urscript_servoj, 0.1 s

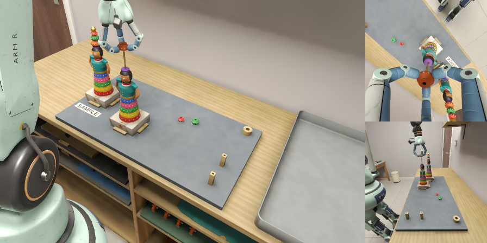R joints -23 8 102 -9 61 -79, 425 148 317, 8 -7 -99, -27 96 -9, 28, tips 0 -23 132, 19 10 131, -19 11 132. Torso joints 286. Base. Camera -107 -354 678, 66 35 -67, 52 -85 7
servoj([-0.3970, 0.1396, 1.7721, -0.1629, 1.0695, -1.3818])
rq_move(205)
set_thumb([0.000, -0.023, 0.132])
set_index([0.019, 0.010, 0.131])
set_middle([-0.019, 0.011, 0.132])
set_torso([0.286])
set_base([0.000, 0.000, 0.0000])

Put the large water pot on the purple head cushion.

servoj([-0.3946, 0.1427, 1.7814, -0.1639, 1.0584, -1.3818])
rq_move(233)
set_thumb([0.000, -0.018, 0.130])
set_index([0.014, 0.008, 0.129])
set_middle([-0.012, 0.006, 0.128])
